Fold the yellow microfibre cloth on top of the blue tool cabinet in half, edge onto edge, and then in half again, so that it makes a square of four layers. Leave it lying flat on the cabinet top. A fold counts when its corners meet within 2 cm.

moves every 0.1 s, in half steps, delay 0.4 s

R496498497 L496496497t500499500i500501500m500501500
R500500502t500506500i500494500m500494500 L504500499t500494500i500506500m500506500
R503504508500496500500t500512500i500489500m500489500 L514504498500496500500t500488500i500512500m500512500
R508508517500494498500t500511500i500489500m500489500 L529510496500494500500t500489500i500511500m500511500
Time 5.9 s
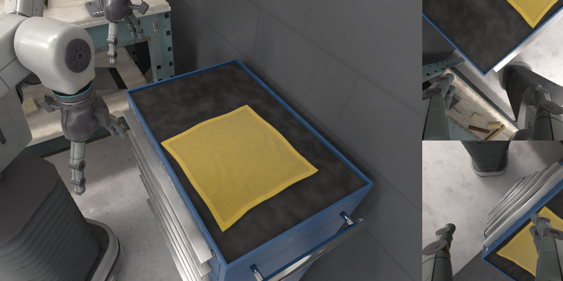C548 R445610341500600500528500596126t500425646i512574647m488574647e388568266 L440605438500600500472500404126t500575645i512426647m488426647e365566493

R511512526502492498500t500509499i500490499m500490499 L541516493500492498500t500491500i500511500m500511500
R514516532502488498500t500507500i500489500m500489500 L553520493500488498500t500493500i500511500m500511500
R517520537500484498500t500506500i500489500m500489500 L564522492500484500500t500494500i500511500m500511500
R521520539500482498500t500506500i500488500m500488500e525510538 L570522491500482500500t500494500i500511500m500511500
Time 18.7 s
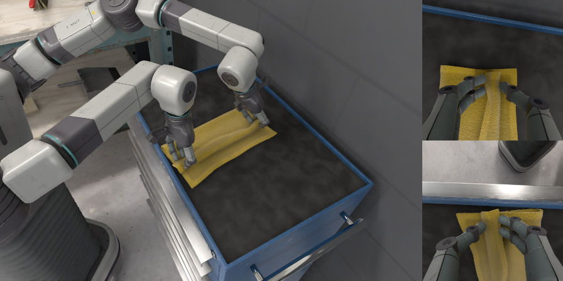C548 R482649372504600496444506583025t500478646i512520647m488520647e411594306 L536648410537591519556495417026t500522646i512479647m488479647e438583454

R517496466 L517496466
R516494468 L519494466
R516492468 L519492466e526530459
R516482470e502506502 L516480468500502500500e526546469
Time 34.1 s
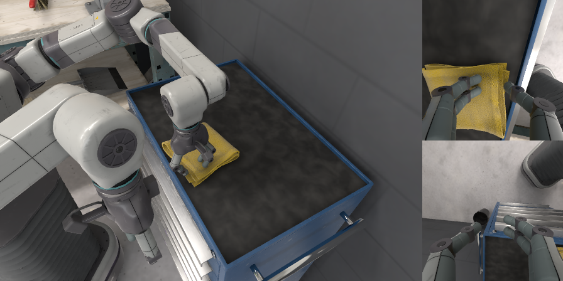C548 R472615300508599489445513582038t500472645i512527647m488527647e388578255 L490649366508600505418509444038t500528645i512473647m488473647e442588447

L502498502503500496500t500485495i500513497m500513496
L501498504t500489497i500510498m500510497
L502496502503500496500t500493498i500507499m500508498
L502496502503500496500t500493498i500506499m500507499
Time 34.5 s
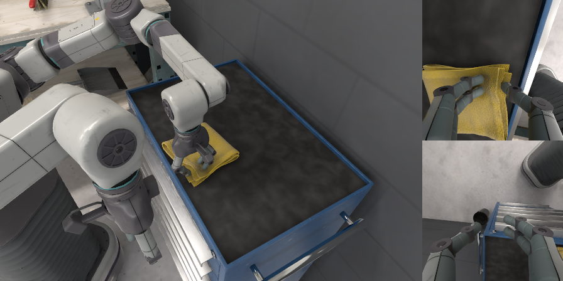C548 R472615300508599489444513582038t500472645i512527647m488527647e388578255 L491651366508599506418510444024t500520644i512479645m488479646e442589447

L502496502503500494500t500493498i500507499m500507499
L501498504503500494500t500492497e505508495
L503498504505500495500t500491497i500507498m500508498e507512493
L503498504505500495500i500508498e507512493
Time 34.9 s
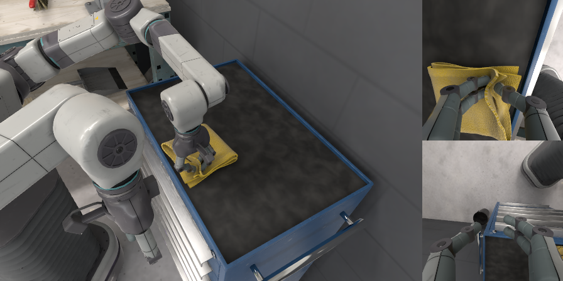C548 R472615300508599489444513582038t500472645i512527647m488527647e388578255 L492651367511599508418514444005t500510641i512488644m488489643e442588447

L502496502503500494500t500490496m500508497
L502500502i500508497m500509497
L501498504t500489496i500509497
hold
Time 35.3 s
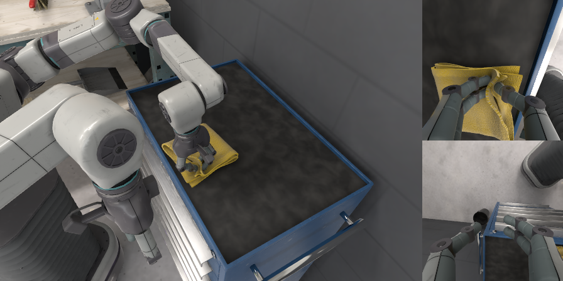C548 R472615300508599489444513582038t500472645i512527647m488527647e388578255 L493651368515598510419518444004t500510642i512489644m488490644e442589447

L500498502
Lt500489495i500510496m500510496
L498498500t500488495
hold
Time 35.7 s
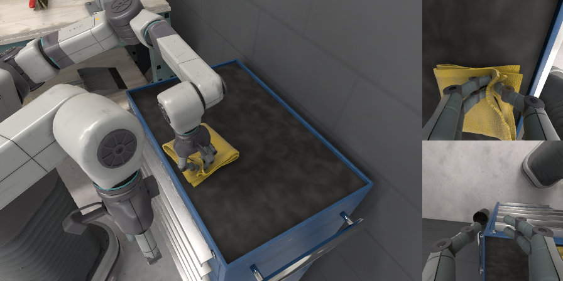C548 R472615300508599489444513582038t500472645i512527647m488527647e388578255 L494651369517598511419520445003t500510643i512489645m488490645e442589447

L498496500
L498486500m500511496
L498476500
L500466502e501496490
L501458504e501498494
L501460504i500511496e503502492
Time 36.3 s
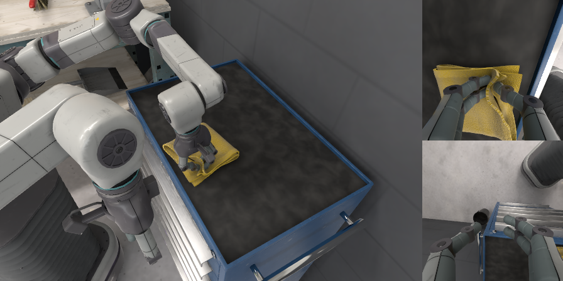C548 R472615300508599489444513582038t500472645i512527647m488527647e388578255 L494651369516598511419520445003t500509643i512489645m488490645e442589447

L500468502e505506491
L498480500
Lt500487494
hold
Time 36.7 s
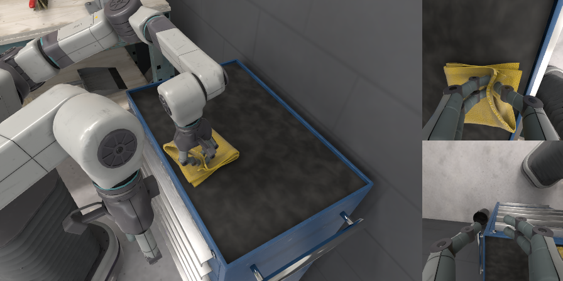C548 R472615300508599489444513582038t500472645i512527647m488527647e388578255 L494644369516598511419520445003t500509644i512489645m488490646e442588447

hold
L490498499
L482500500
L478504501
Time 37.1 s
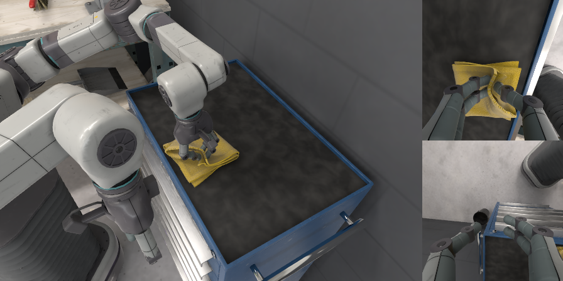C548 R472615300508599489444513582038t500472645i512527647m488527647e388578255 L495640369516598511419520445003t500510644i512490645m488490646e442588447

L480506501
L486504500
hold
hold
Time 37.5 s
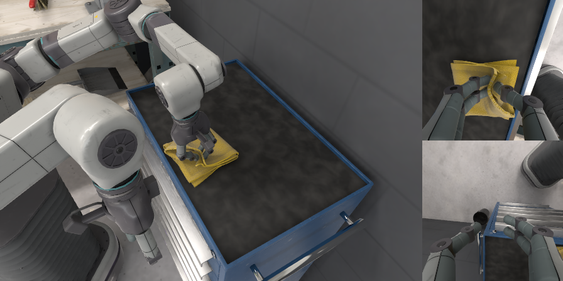C548 R472615300508599489444513582038t500472645i512527647m488527647e388578255 L493641369517598511419520445003t500509644i512490645m488490646e442588447

L498496500
hold
hold
L496510499
L492524499
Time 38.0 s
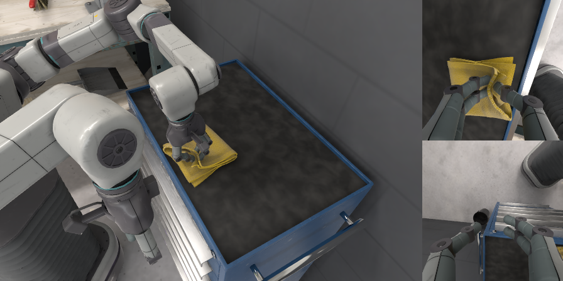C548 R472615300508599489444513582038t500472645i512527647m488527647e388578255 L491642369517598511419520445003t500509644i512490645m488490646e441588449

L492528499
L496522497
L498512500495500509500t500492496i500507497m500507497e508522497
L500500500487500519500t500501500i500500499m500500499
L502494502483500524500t500511502i500490501m500490501
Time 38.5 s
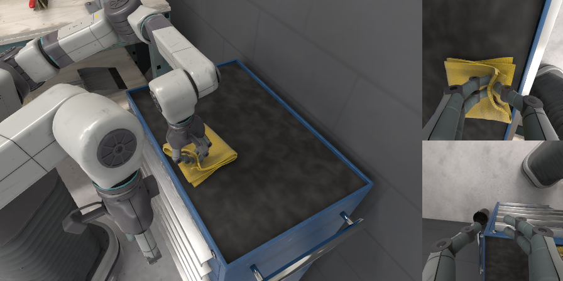C548 R472615300508599489444513582038t500472645i512527647m488527647e388578255 L490645369516598511419520445003t500509644i512490645m488490646e442588449

L500492502482500526500t500518501i500483501m500483501e502508502
L490492497482500526500t500519501i500483501m500482501e502506498
L483490490482500526500t500510500i500491500m500490500e504512497
L476492485483500524500t500502500i500497500m500497500e503506496
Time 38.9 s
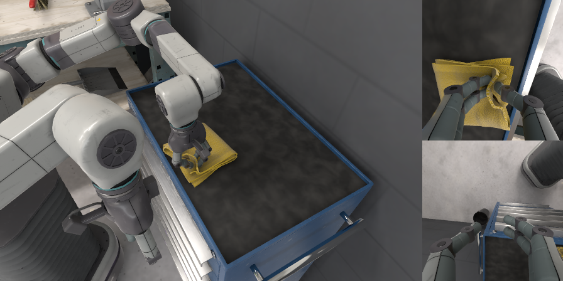C548 R472615300508599489444513582038t500472645i512527647m488527647e388579255 L490648369510599507418512444004t500511644i512490645m488490645e443592450

L474494484485500522500e501498494
L476482485490500513500e499488492
L478470487e497484492
L479450491503500496500
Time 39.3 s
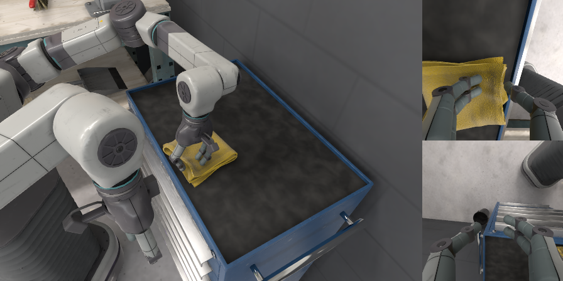C548 R472615300508599489445513582038t500472645i512527647m488527647e388578255 L488647368490599493418488444040t500529645i512473646m488473647e443594451

L478436497505500493500
L471422506510500487500
L462414515513500481500
L459418521513500481500e477458507
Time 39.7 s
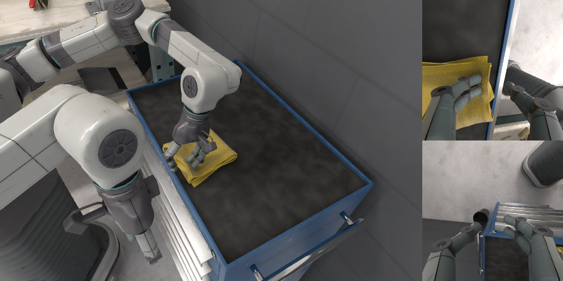C548 R473615300508599489444513582038t500472645i512527647m488527647e388579255 L483643364480597486420476445039t500528645i512473646m488473647e441589451

L463428523510500485500e478468511
L471444518507500491500e486476502
L480462512
L489480505
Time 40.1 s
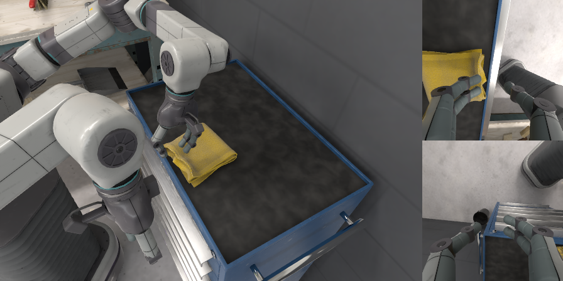C548 R472615300508599489444513582038t500472645i512527647m488527647e388578255 L478628365489599492418487444039t500528645i512473646m488473646e437581452

hold
hold
hold
L502508500500500498500t500498500i500501500m500501500
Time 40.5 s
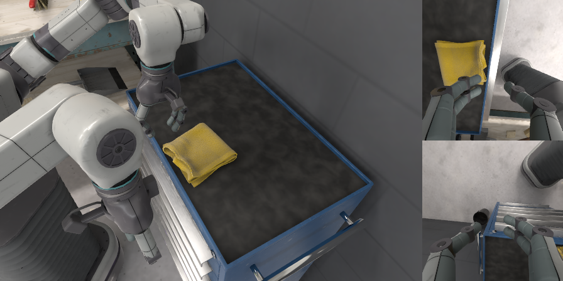C548 R472615300508599489444513582038t500472645i512527647m488527647e388578255 L472616370497600498418496443039t500528645i512473646m488473646e433575454

L508522501t500494499i500504499m500504499
L516540502503500496500t500498500i500501500m500502500
L524552503505500495500t500501500m500500501
L530564502505500495500m500499501e517524492
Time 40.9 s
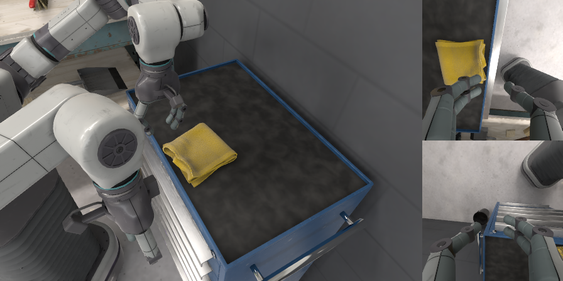C548 R472615300508599489444513582038t500472645i512527647m488527647e388578255 L472616370497600498418496443039t500528645i512473646m488473646e433575454

L530574502503500494500m500499500e519530494
L522570503503500494500e517528494
L514562502503500494500
L506546501
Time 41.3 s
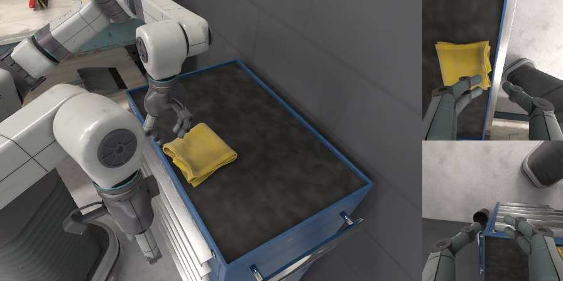C548 R472615300508599489445513582038t500472645i512527647m488527647e388578255 L477628370500600501418500443035t500526645i512474646m488474647e435578454

L500532500
L498530500
L498532500
L498526500
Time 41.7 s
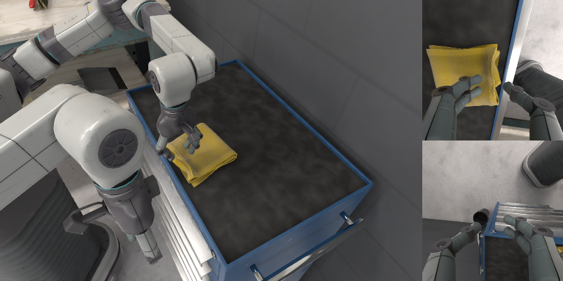C548 R473615300508599489444513582038t500472645i512527647m488527647e388578255 L481641371503600502418504443036t500527645i512474646m488474647e437582454

L498516500t500498500i500502500m500503500
L500506500503500496500i500501500m500502500
L500502502505500493500t500491498i500506499m500507499
L500500502505500491500t500485495i500511497m500511497
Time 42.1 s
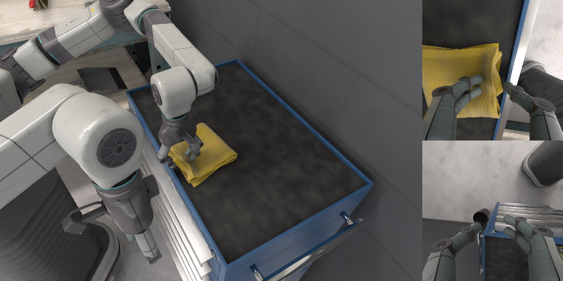C548 R472615300508599489444513582038t500472645i512527647m488527647e388578255 L482649371503600502418504443036t500527645i512474646m488474647e438584454

L502498502505500491500t500484494i500513496m500513496
L502498502505500493500t500488496i500511497m500511497
L502498502504500497500t500492498i500508499m500508498
L501498504503500496500i500506499m500507499
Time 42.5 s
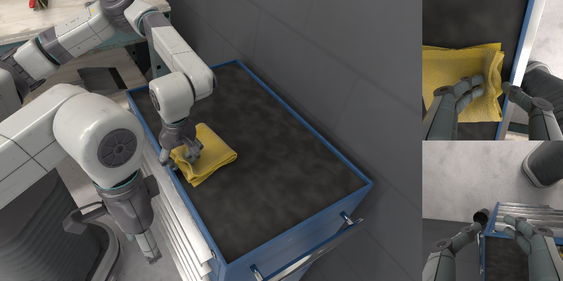C548 R472615300508599489444513582038t500472645i512527647m488527647e388578255 L482650371507600504418508444026t500521644i512478646m488478646e438584454

L501496504503500494500t500493499i500507499m500507499
L501496504505500495500t500493498m500507498
L502498502505500495500t500492497i500507498m500508498
L502498502503500494500t500491496i500508497m500509497
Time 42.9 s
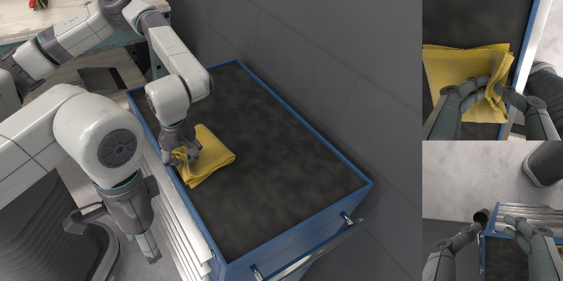C548 R472615300508599489444513582038t500472645i512527647m488527647e388578255 L483651372511599508418514444005t500510641i512488644m488488644e438583453

L502498502503500494500e505506495
L501498504i500508497
L501498504
hold
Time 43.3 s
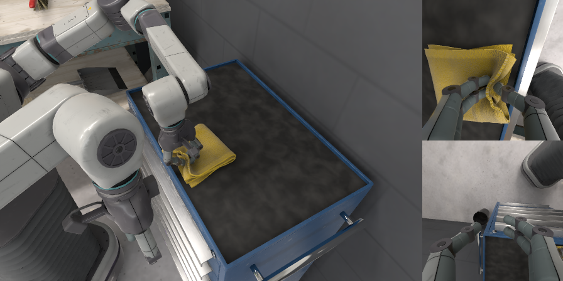C548 R472615300508599489444513582038t500472645i512527647m488527647e388578255 L484651372515598510419518444004t500509642i512489644m488489645e438582452

hold
hold
hold
hold
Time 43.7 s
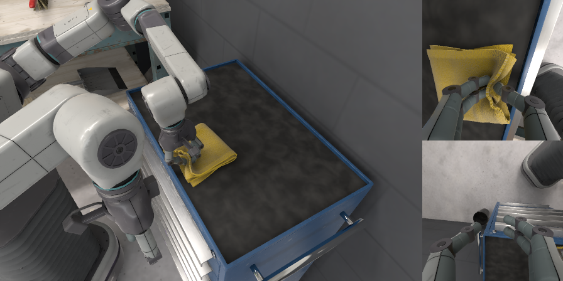C548 R473615300508599489444513582038t500472645i512527647m488527647e388579255 L485651373517598511419520444004t500509642i512489644m488489645e438582453

L498496500
L498486500
L498474500502500500500
L502460502506500503500
L506454503509500507500
L511452506513500508500e512504469
L515454508513500508500e528538471
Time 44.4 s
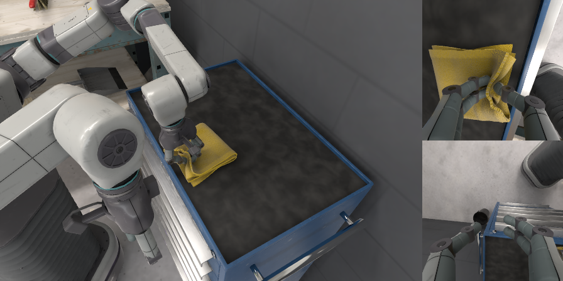C548 R473615300508599489444513582038t500472645i512527647m488527647e388579255 L485649373517598512419520444004t500509642i512489644m488489645e438582453

L515466508511500508500e535562476
Re506506503 L511478508509500507500e541588477
L507486509507500505500e535592482
L503492508e517554490
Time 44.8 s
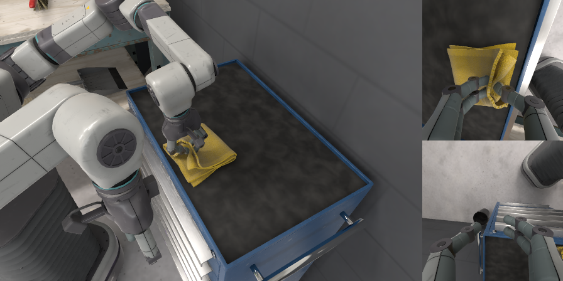C548 R472615300508599489445513582038t500472645i512527647m488527647e388578255 L487639374512597519418521446004t500509642i512489644m488489645e438580449

Li500508497e507520491
hold
hold
hold
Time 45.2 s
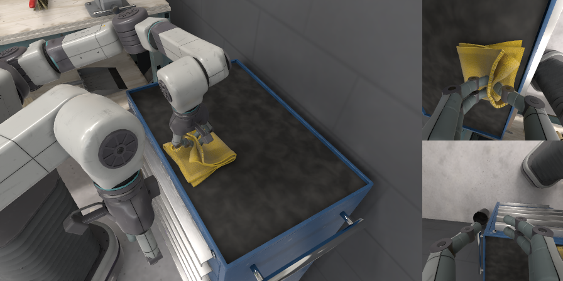C548 R473615300508599489444513582038t500472645i512527647m488527647e388578255 L490636376507597525417519447004t500509642i512489644m488489645e445596445

hold
L491504507e497492504
L484512514502500500500e492484515
L480520515e492484515
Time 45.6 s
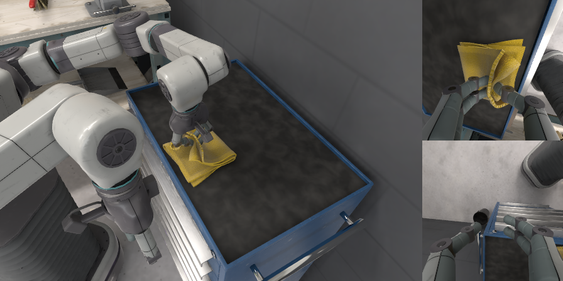C548 R472615300508599489444513582038t500472645i512527647m488527647e388578255 L490635377508597525417520447004t500509642i512489644m488489645e446598445

L478528511502500502500e495490509
L481528506e495488505
L486524500e496490503
L492512499e500500498
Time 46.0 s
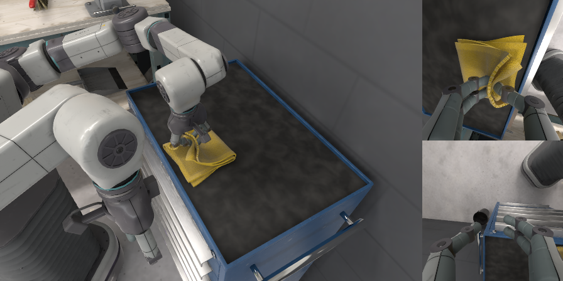C548 R472615300508599489444513582038t500472645i512527647m488527647e388579255 L488638378508596526417521448004t500509642i512489644m488489645e445597447

L496500499e501498496
hold
hold
hold
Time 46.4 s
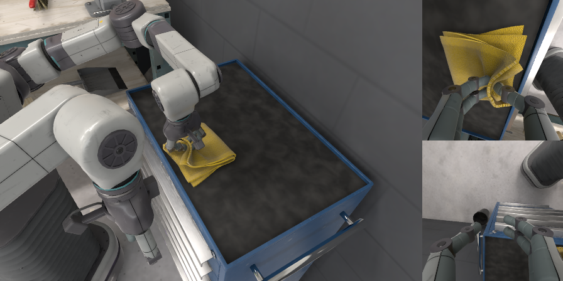C548 R473615300508599489444513582038t500472645i512527647m488527647e388579255 L485644379507596526417520448003t500509642i512489644m488489645e443594450

hold
hold
L496506501489500492500e494496517
L496514501478500485500
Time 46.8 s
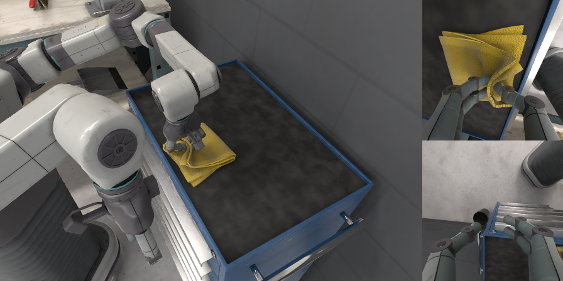C548 R472615300508599489444513582038t500472645i512527647m488527647e388579255 L485644379507596526417520448003t500509642i512489644m488489645e443593450

L501508496474500482500e482492542
Re503500504 L508504485476500483500e485486524
L513500479478500485500
L515502478481500487500
L510494485489500492500
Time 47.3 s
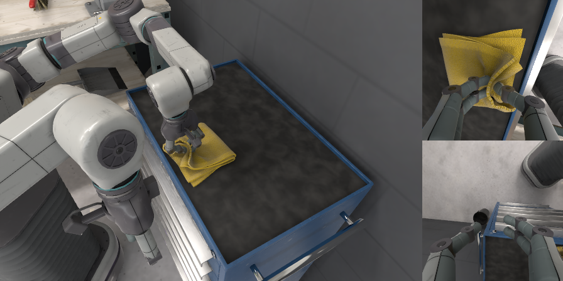C548 R472615300508599489444513582038t500472645i512527647m488527647e388579255 L485646379513598516419520445003t500509642i512489644m488489645e441593456

Lm500509497
hold
hold
L498498500t500490496
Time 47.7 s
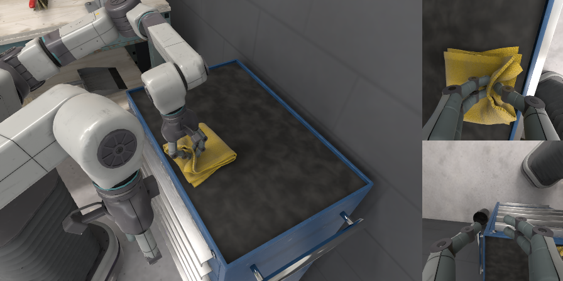C548 R473615300508599489445513582038t500472645i512527647m488527647e388578255 L488647375524597502421520442003t500509642i512489645m488489645e438592461

Li500509497
L500500500
hold
L498498500m500510497
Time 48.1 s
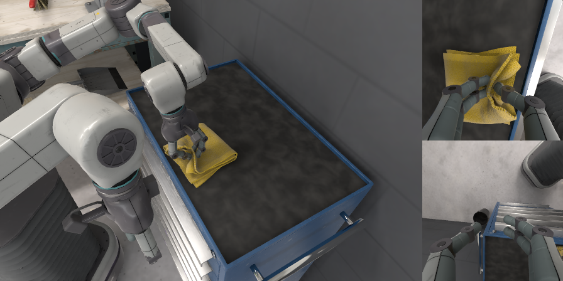C548 R472615300508599489444513582038t500472645i512527647m488527647e388578255 L488647375524597501421520442003t500509642i512489645m488489645e438592461

Lm500510496
hold
Lt500489495i500510496
hold
L498490500508500489500
L500480500519498478500
L499474496524498473500
L499476494526498471500t500489496
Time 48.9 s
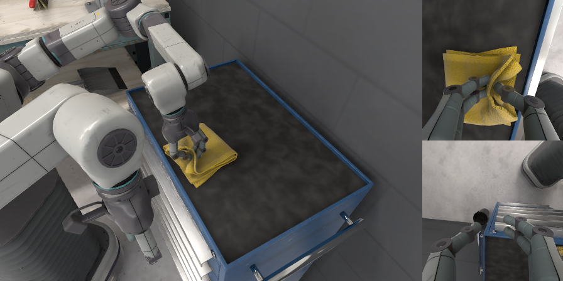C548 R472615300508599489444513582038t500472645i512527647m488527647e388578255 L489647375524597501421520442003t500510642i512489645m488489645e438592461

L499480494526498471500
L499486494523498475500e505480458
L497494496521500475500m500511496e507488461
L495502495520500474500e518518468
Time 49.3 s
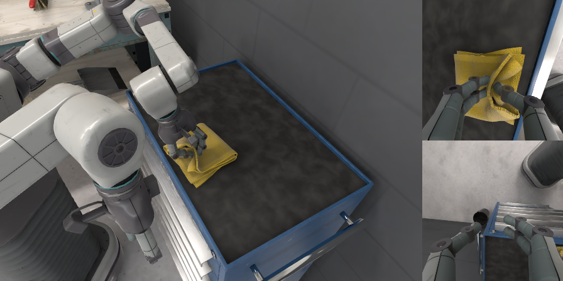C548 R472615300508599489444513582038t500472645i512527647m488527647e388578255 L489644375536593511425536445003t500509642i512489645m488489645e438587457

L493506495518500474500i500511495m500512495e529550476
Re506506503 L492514497515500478500t500490495i500512495e535574482
L496508499510500485500e523556491
L498502500t500490496
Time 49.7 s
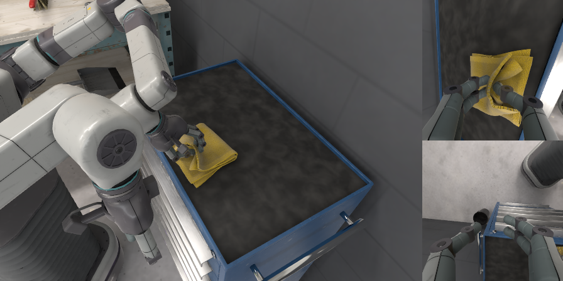C548 R472615300508599489444513582038t500472645i512527647m488527647e388578255 L490642374553580528435559453003t500508642i512489646m488488646e438581449

hold
hold
hold
hold
